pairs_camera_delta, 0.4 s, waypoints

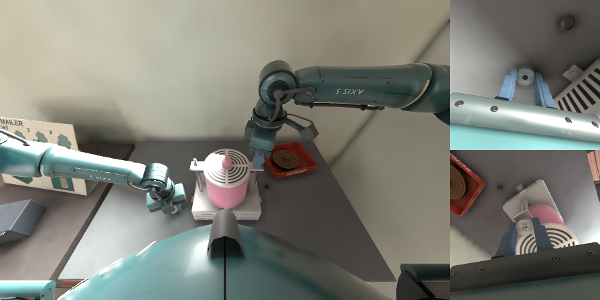R 94 27 416, 1 70 72, -34 68 -65, 28. L -185 218 546, -1 70 72, 94 -24 24, 28. Base. Head 0 46. Camera 558, 0 -70 -72

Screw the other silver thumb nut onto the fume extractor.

R: position x=-1 y=+6 z=+8 rotation rx=+0.0 ry=-0.7 rz=-0.5 grip=-28 | L: position x=+0 y=+0 z=+0 rotation rx=-0.1 ry=+0.0 rz=+0.0 grip=-26 | base forward=+0 left=+0 turn_left=+0.0
